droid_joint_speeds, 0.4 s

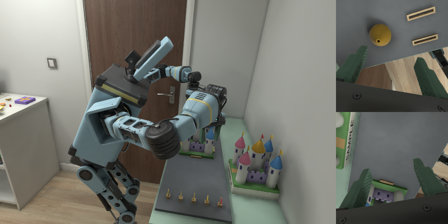R joints 131 53 -85 103 105 -105 -60, 474 -286 1112, 0 1 -100, -93 -37 -1, 64. L joints 135 56 -102 107 -78 91 10, 476 296 1037, 0 0 -100, -64 -77 0, 73. Torso joints 428. Base. Camera 258 -1063 1570, 4 92 -40, 100 -2 5

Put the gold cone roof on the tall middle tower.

[0.00, 0.00, 0.00, 0.00, 0.00, 0.00, 0.00, 0.42, -0.24, 0.15, -0.08, -0.02, -0.22, -0.20, -0.17, 0.34, 0.000, 0.000, 0.000, 0.000]
